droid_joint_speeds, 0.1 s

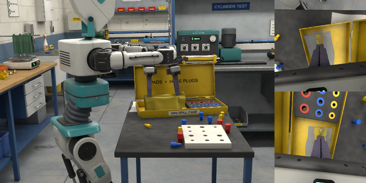R joints 90 15 -91 68 -98 93 76, 573 -107 117, 9 -13 -99, -39 -92 9, 2. L joints 88 9 -87 90 91 -88 58, 417 -41 118, -3 -8 -100, 39 92 -9, 3. Torso joints 368. Base. Camera -577 -1687 576, 47 85 -22, 87 -49 -3

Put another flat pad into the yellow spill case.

[-0.05, 0.10, -0.02, 0.13, -0.03, -0.05, 0.03, 0.99, -0.05, -0.07, -0.04, -0.01, -0.06, 0.05, 0.05, 0.96, 0.000, 0.000, 0.000, 0.00]
